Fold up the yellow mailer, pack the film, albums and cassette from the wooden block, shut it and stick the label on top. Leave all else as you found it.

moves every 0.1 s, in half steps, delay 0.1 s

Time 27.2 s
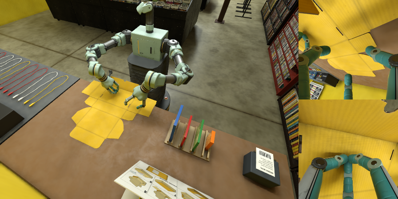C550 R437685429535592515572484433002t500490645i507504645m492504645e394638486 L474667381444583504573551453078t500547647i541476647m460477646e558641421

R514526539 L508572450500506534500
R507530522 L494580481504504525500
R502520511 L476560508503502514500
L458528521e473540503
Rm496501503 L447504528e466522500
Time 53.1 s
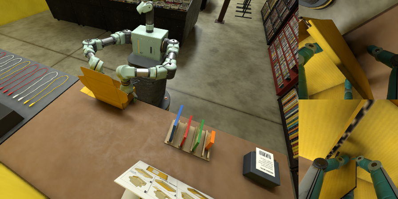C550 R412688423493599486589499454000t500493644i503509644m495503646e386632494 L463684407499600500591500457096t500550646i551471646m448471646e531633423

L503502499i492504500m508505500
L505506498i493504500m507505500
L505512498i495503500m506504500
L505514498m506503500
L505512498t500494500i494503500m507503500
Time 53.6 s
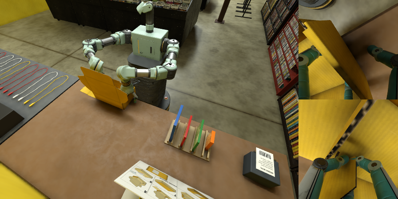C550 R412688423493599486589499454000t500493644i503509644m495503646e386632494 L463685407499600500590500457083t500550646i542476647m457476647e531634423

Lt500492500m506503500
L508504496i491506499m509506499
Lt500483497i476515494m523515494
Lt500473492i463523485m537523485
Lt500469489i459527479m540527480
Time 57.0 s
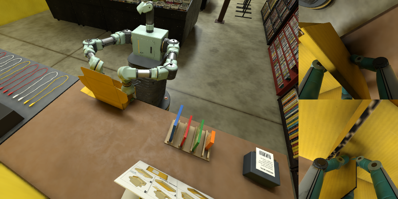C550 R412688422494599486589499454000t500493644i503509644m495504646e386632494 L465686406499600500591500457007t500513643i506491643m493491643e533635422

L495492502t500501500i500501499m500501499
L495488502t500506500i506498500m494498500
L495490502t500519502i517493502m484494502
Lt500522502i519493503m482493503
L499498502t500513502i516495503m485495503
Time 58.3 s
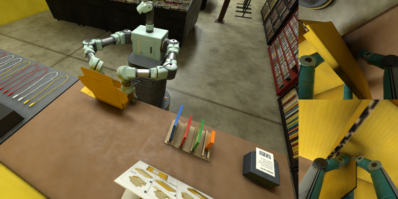C550 R412688422494599486589499454000t500493644i503509644m495504646e386632494 L464685406499600500591500458048t500532647i528484646m472484646e532634423

hold
L498452499
L496406501500502500500t500496500i497502500m503502500
L483378505502506507500t500488500i490506500m510506500
L465394515505512515500t500488500
L433440527512520530500t500488500i490506500m510506500
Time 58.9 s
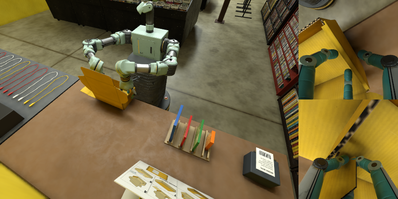C550 R412688422494599486589499454000t500493644i502509644m495504646e386632494 L463672406498600500590501457042t500528647i526485647m475485646e531625424

L409486533516522538500t500488500i489506500m510506500
L416540533518504532500t500499500i496502500m503502500
L437570526515480518500t500491496i489506495m511506495
L460588517513462505500t500497500i497502500m503502500
L472590513511456500500t500493497i492505496m508504496
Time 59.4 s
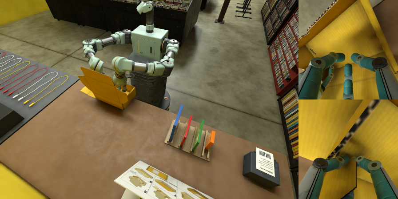C550 R412688422494599486589499454000t500493644i503509644m495504646e386632494 L447670413478597511585524453014t500515646i513492646m487492646e525631425

L481580510510466497500t500487493i483510489m517510489
R497526503t500520487i478483480m527484477 L490568505505478498500t500500501i500500501m500500501
R498512506503502499500t500507496i492493494m510494494 L495554502t500496499i495503498m505503498
R496496511503506499500t500499500i501500500m499500500 L498546499t500488493i484509489m516509489
R487488519499502502500t500498500i502501500m499501500 L500530500t500502501i502498502m498499502
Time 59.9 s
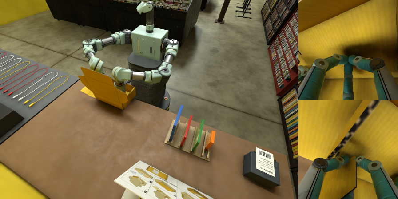C550 R412688423494599486589499454000t500493644i503510644m494504646e386632494 L443687415477597511593525475001t500509645i507496644m493496644e523644424

R478476526497494503500t500500499i500499500m501500500 Lt500498500i495503498m504503498
R477438528495492502500t500500499i500500499m500500499 Lt500494498i488508492m511508493
R480396525t500494500i505501500m493504499 Lt500491496i485510489m514509490
R483370528497500503500t500482501i515505501m483509499 Lt500493496i486509490m513509491
R477376541495500507500t500490501i507499501m490504499 Lt500494497i488508492m512508492
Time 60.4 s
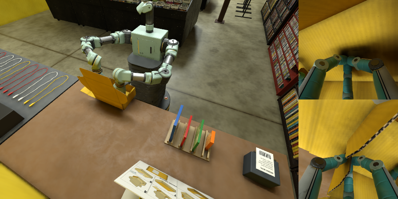C550 R409679427493598484589499455007t500489645i506511645m491506646e382626500 L443689414476597511593526475000t500505643i506495644m494495644e524645424

R458414570490500511500t500489501i512502501m490505500 Lt500495498m511508493
R435454598482498515500t500488501i514504501m489506501e432492605 Li489508493
R422484616478498520500t500480501i521509501m483510501e421510631
R418492621475498521500t500476501i524512501m479512501e425522641
R420494620477500522500t500483500e439520646
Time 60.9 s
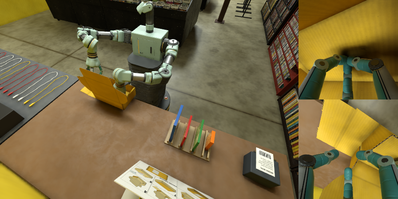C550 R398662443484595475590503456047t500467647i525516647m473516646e372618518 L443689414476597511593526475000t500505642i506495644m494495644e524645424

R424500615478500520500 Lm510508493
R439530593481500518500
R455566565484500515500
R475596534488500510500
R488606510491500507500
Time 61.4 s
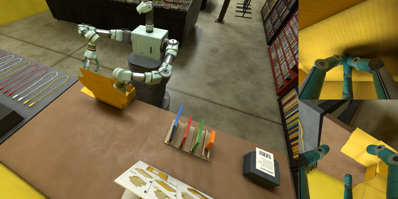C550 R382665465471586459589508455083t500450647i542525647m457525647e361625547 L443689414476597510593526475000t500505642i506495644m494495644e524645424

R492602493494500506500 Lm510507494
R490590480494500506500
R480558461e499528478
R475526446e503510467 Li489507493e492520504
R478502454
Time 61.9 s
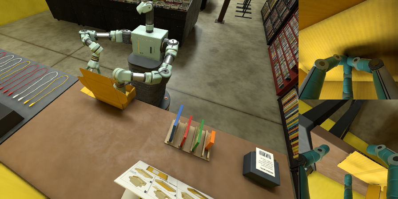C550 R379686464467582454588510454083t500450647i543525647m457525647e360637549 L443689414476597511593526475000t500505642i506495644m494495644e524645424

hold
hold
hold
hold
R503462499i500500499
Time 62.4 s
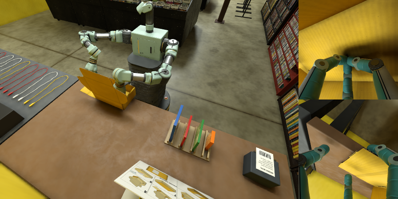C550 R376687458466582453588510454084t500450647i543525647m457525647e360637546 L443689414476597511593526475000t500505642i506495644m494495644e523647424

R507426498
R515396493
R526394488
R539398480
R550406473i499500500e520438450
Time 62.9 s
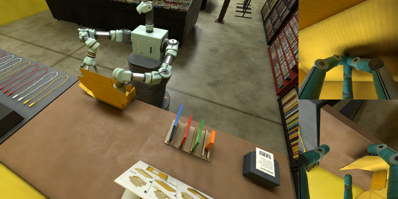C550 R379670457466582453588510454085t500450647i545525646m457525647e361630544 L443689414476597511593526475000t500505642i506495644m494495644e524647424

R558420470e524440445
R558436470
R558450470i497501501
R556458469501500498500
R555464467500498494500
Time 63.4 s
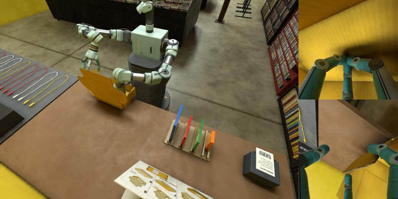C550 R391655451466582454588510454085t500450647i545525646m457525647e366618533 L443689414476597511593526475000t500505642i506495644m494495644e523647424

R555472465500496487500
R553484460504494476500i497501500
R553494453510494465500
R551508446520492456500
R551522442529492451500i497500500
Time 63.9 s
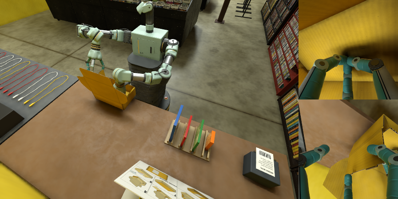C550 R403651442481588456591498458084t500450647i543525647m457525647e371615522 L443689414476597511593526475000t500505642i506495644m494495644e523647424

R546538442538494454500
R543550447545496465500i499501500
R534560459544496478500
R525564471540498489500i501504500
R510560484530500500500
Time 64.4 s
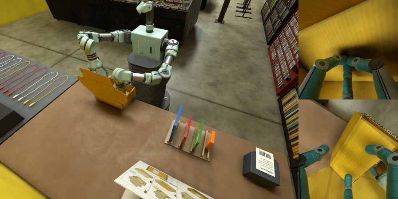C550 R413661432509598485590485459082t500450647i542523647m457525647e380620505 L443689414476597511593526475000t500505642i506495644m494495644e524646424

R499550496521500508500i501503500
R496532501i501503500
R497516503504500506500 Li490507493
Ri501499500
Ri500498500
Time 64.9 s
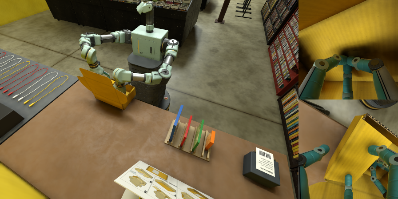C550 R413669431506600497590493458085t500450647i543527647m457526647e385621498 L443689414476597511593526475000t500505642i506495644m494495644e523647424

Rm499499500
R497502501i500497500 Li489508493
R493512502504500506500
R489524502506500513500
R489536502506500513500
R490546503i500497500m500498500
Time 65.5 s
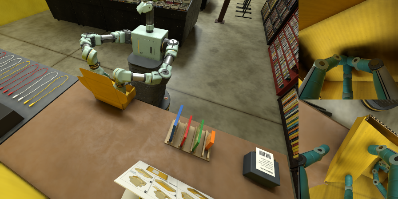C550 R412671431502600499590497457086t500450647i544527646m457526646e386621497 L443689414476596511593526475000t500505642i506495644m494495644e524647424

R490554505m500498500
R490558505
R490552505
R492544504i499497501
R494532504
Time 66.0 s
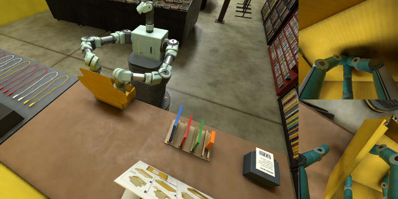C550 R410682432500600500590500457085t500450647i544525646m456525646e385627497 L443689414476596511593526475000t500505642i506495644m494495644e524647424

R497520503t500504500i496497500m504498500 Lt500496498i490507493
R495510502t500512500i490494500m511494500
R495502502t500503500i496498500m504498500
Rt500513498i482489497m518489497 Lt500495498i489508493m510508493
R494500504t500524492i467480488m532480488 Lt500494497i488508492m511508492
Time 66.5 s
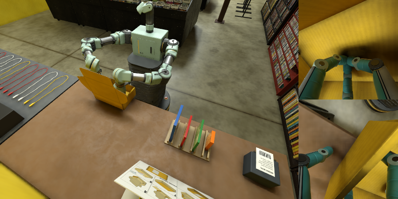C550 R410686432500600500590500457075t500457647i540525647m461524647e383630497 L443689414476596511593526475000t500505642i506495644m494495644e524647424

R495500502t500533488i458474480m541475480 Li487509492m512509492
Rt500528489i464475480m536476480
Rt500519493i475480485m525481485
Rt500517494i487487494m513487494
Ri486489493m514489493 Li488509492
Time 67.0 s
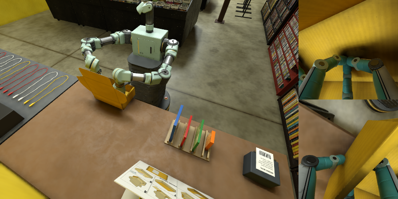C550 R409686432500600500591500457005t500486639i505506636m494506635e383630498 L442689415476596511593526474000t500504642i506494644m494494643e523647424

Rt500518492i484488490m516488490
R495500502t500522489i480485486m520485486 Lm511509493
Rt500524488i479484484m522484485 Lt500495498
Rt500525487i477483483m523483484
Rt500526485i476482481m524482482
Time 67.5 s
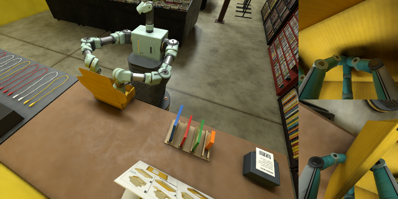C550 R409685432500600499590500457004t500487644i505507640m495507640e383630498 L442689415476596511593526474000t500504642i506494644m494494644e523647424

Rt500526483i476482479m524482480
Li489509493
Ri475482477m524482478 Lt500496498m510509493
Lm510509494
Li490509493
Lm509508494
hold
R497510501 Lt500497499i490508494
R497516501
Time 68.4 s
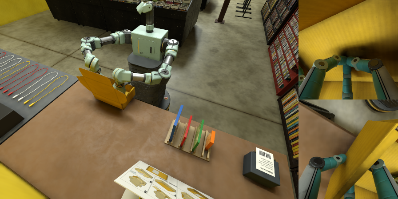C550 R409685432500600499590500457004t500488644i505507642m496507642e383629498 L442689415476596511593526474000t500504642i506494644m494494644e523647424

R497522501
R497528501
R497532501t500525484 Li491508494m509508495
R497534501t500524484
R499536502 Lt500498499m508508495
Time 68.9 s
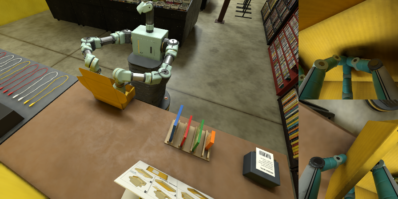C550 R409685432500600499590499457004t500489644i505508642m496508642e383630498 L442689415476596511593526474000t500504642i506494644m494494644e523647424

hold
Li492507495m508507495
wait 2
R499524502t500522487i477482480m522482481
R499516502t500517491i483486486m517486487
R499514502t500506497i494495496m506495496 Li491508494m508508495
R500514500t500499500i501500500m499500500
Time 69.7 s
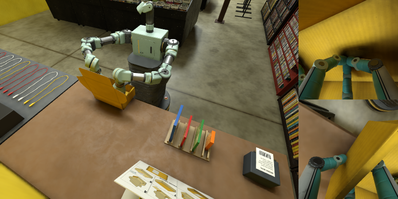C550 R409685432500600499590500457004t500489643i505508642m496508642e383630498 L442689415476596511593526474000t500504642i506494644m494494644e523647424

R499514502t500498500i501501500m499501500
Rt500500499i499499500m501499500
R502498501t500499499i500499499m500499499
R504494499t500493501i507502501m493502501 Lt500497499i490508494m509508495
R504492499t500483502i517505502m483506502
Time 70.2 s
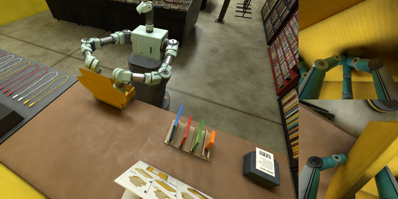C550 R409687432500600500590500457009t500487643i507510643m494510643e383631498 L442689415476596511593526475000t500504642i506494644m494494644e523647424

Rt500484503i521507503m479507503
Rt500490502i515504503m484505503
Ri506502501m493501502
Ri500500501
R503492499t500497500i501501500m498500500 Li491507495m508507495
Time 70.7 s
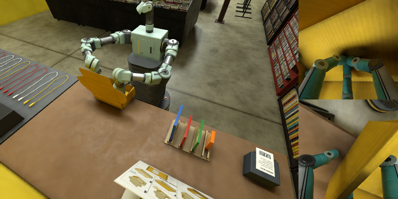C550 R409687432500600500590500457045t500470646i527515646m473516646e383630498 L442689415476596511593526475000t500504642i506494644m494494644e523647424

R503458499i502501500m498501500
R505416498
R504384499 Lt500498499i492507495
R502382501
R485418507 Lm507507495
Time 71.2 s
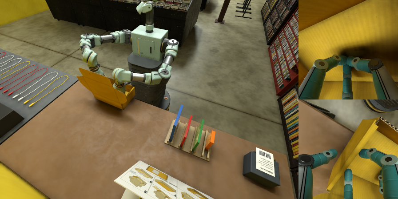C550 R409672432500600500590500457049t500467646i528516646m472516646e385623498 L442689415476596511593526475000t500504642i506494644m494494644e523647424

R471460515 Lm508507495
R472502513 Lt500497499i491507494
R484520509 Li490508494m509508495
R497530501 Lt500496498m509508494
R502530501
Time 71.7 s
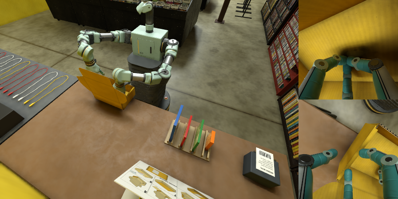C550 R405667434500600500590500457050t500467646i528517646m472516646e384617501 L442689415476596511593526475000t500504642i506494644m494494644e523647424

R502520501
hold
R500518500
Ri500501502 Lt500497499
Rm501502502
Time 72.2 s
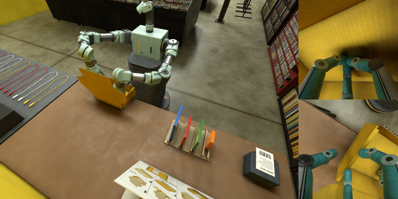C550 R405668434501600499590499457049t500467646i528516645m471515646e383619501 L442689415476596511593526474000t500504642i506494644m494494644e523647424

R500514500t500495500i505504502m495505502 L504514499499502497500
R500488506t500494500i507505502m494506502 L498496495495508496500t500500501i494506496m505506497
R496460516i508506502m493506501 L491478490487518495500t500506503i502501500m498502501
R488442545i508505502m492506501 L479474486470534494500t500510504i507498502m493498503
R476436577i502501500m498501500 L469478491455552494500t500509502
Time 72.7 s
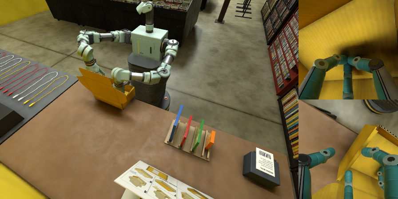C550 R404665435501600500590500457062t500462646i534520647m466520647e383617502 L441688413478597508592523468001t500508645i507495645m493495645e522645425

R467448603i499499499m501499499 L466486494445564493500
R464458606i498498499m502498500 L462492493443566492500
R473474573 L464496483448562492500
Rm501499500 L463498472454554492500
R500496506 L466500458470536495500t500500501
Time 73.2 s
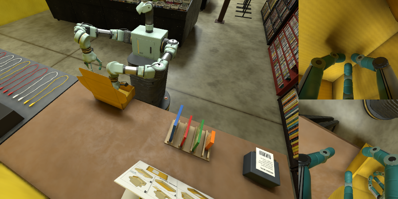C550 R398656454500600499590499457062t500461646i534520647m466520647e374611518 L433685410481596479567497426014t500515646i513493646m487493647e515637427

L470500447
L474500442
L474498442m499500500
L474498442
L472498441
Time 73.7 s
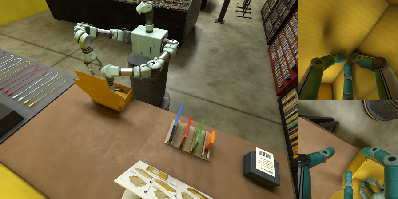C550 R398656454500600500590500457062t500461646i534520647m467520647e374611519 L426686397480594472558489419014t500515647i513492646m487492647e507636431

R504498501 L476498442
L477498447
L489492471
L506482506
L521472535
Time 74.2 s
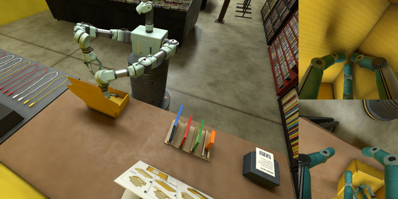C550 R397656454500600500590500457062t500461646i534520647m467520647e374611519 L420686387479594473558489419014t500515647i513492646m487492647e493636440

L529464549
L530434553
L528400553
L527370550
L523366547
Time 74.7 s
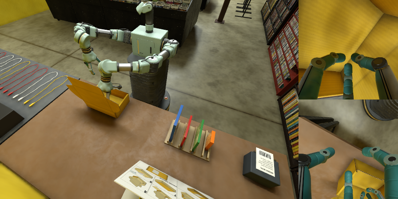C550 R398656454500600500590500457062t500461646i534520647m467520647e374611519 L426672396479594472558489419014t500515647i513492646m487492647e504629433

L516404531
L509452516
hold
hold
hold
